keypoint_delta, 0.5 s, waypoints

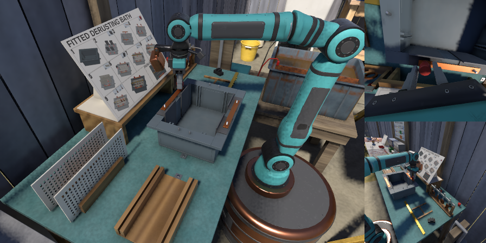R -9 483 813, 0 100 0, -5 1 -100, 37. Base. Camera 639, 0 65 76, 100 0 0

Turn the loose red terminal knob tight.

R501500501443500460555499537
